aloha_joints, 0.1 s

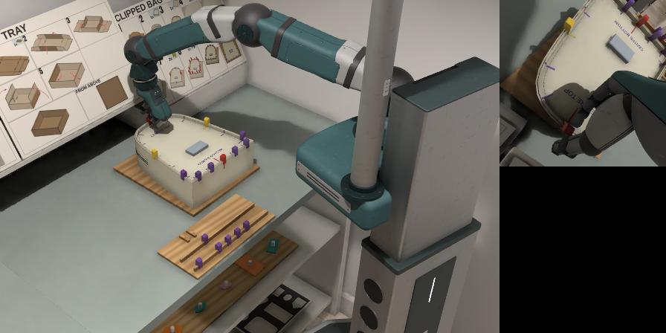R joints -29 69 50 68 -165, 645 293 907, 48 9 -87, -84 -23 -49, 20, tips 23 4 125, 20 37 112, 6 40 64. Torso joints 717. Base. Camera -830 993 1979, 65 -46 -60, -57 -82 1
[-0.500, 1.207, 0.881, 1.192, -2.884, 0.21, 0.023, 0.004, 0.125, 0.020, 0.037, 0.112, 0.006, 0.040, 0.064, 0.717, 0.000, 0.000, 0.000]

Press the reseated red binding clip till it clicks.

[-0.500, 1.207, 0.881, 1.192, -2.884, 0.18, 0.020, 0.007, 0.125, 0.020, 0.037, 0.112, 0.006, 0.040, 0.064, 0.717, 0.000, 0.000, 0.000]
